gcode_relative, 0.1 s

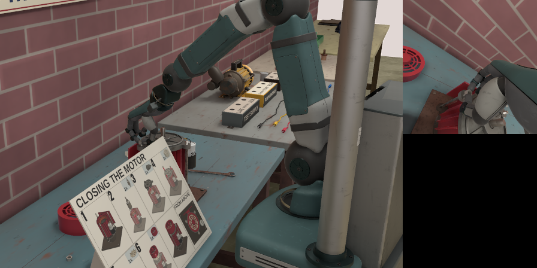R 558 -21 188, 0 0 -100, 100 -7 0, 2, tips 18 34 106, 19 58 108, 7 44 77. Base. Camera -331 1031 720, 52 -79 -34, -83 -56 2

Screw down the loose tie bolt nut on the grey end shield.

G91 G1 X0.0 Y0.0 Z0.0 A0.0 B0.0 C0.0 S4.3
M100 (thumb) 0.9 -1.1 0.0
M100 (index) -0.5 3.0 0.9
